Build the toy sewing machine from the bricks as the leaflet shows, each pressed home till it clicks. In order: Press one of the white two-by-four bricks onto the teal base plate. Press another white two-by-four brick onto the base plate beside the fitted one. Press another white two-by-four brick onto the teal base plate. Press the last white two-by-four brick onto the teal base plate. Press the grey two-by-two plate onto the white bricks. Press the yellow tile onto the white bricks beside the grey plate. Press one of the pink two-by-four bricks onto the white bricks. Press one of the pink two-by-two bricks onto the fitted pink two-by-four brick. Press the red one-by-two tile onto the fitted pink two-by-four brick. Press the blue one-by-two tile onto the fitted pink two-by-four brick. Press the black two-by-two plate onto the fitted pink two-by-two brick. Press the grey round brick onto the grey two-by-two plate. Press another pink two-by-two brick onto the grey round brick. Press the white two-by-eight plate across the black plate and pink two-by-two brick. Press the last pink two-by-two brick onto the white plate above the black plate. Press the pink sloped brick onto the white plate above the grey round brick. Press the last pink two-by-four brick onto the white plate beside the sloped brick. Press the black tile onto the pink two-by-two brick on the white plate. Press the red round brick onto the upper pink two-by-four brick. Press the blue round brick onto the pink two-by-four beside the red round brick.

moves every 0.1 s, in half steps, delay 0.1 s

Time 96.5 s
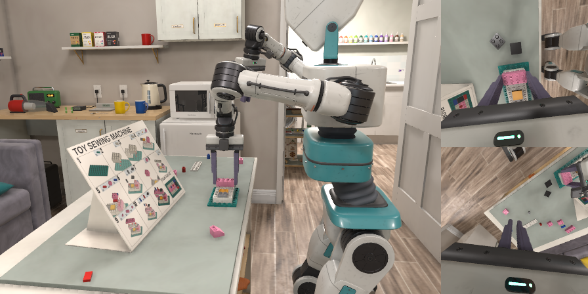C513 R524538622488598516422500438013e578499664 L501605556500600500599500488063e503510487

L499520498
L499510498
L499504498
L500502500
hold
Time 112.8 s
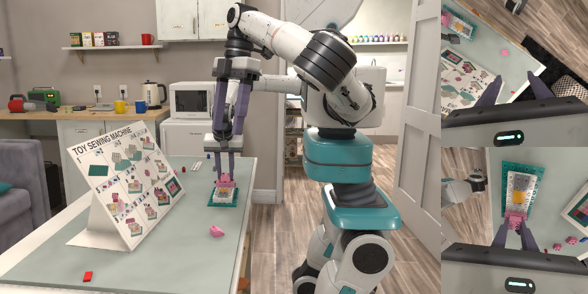C513 R502598557504592539401499512031e519517600 L501539466484598489557500418073e542498410

hold
R500502500
R500494500
hold
R499498503
hold
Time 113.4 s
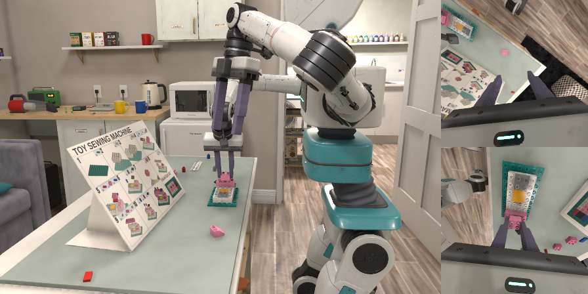C513 R502598557504592539401500512031e520516601 L501539466484598489557500418073e542497410

R498504501497500499500
R500508500
R500512500500500500500
R500514500
R500518500
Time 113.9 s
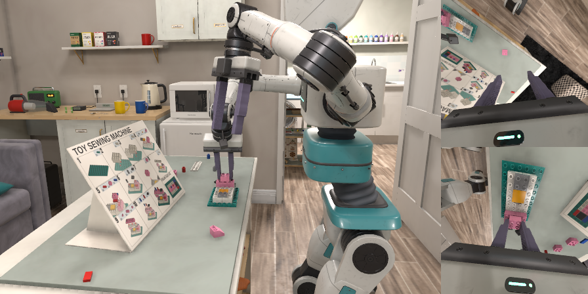C513 R501599557505592538401500512031e519517601 L501538466484598489557500418073e542497410

hold
hold
R500506500
R500502500
hold
R500500500
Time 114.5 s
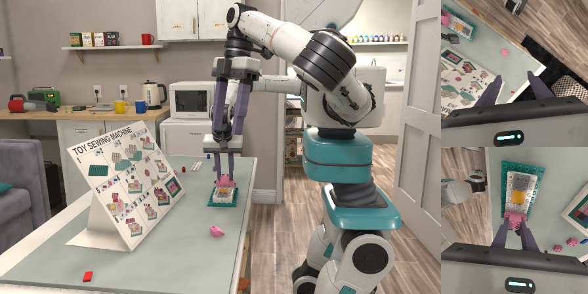C513 R501599557505592538401500512031e519517601 L501539466484598489557500418073e542498410

hold
hold
R500500500500500500510
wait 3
R500488500 L492508494502490499476
R500464500 L477522487504470494500
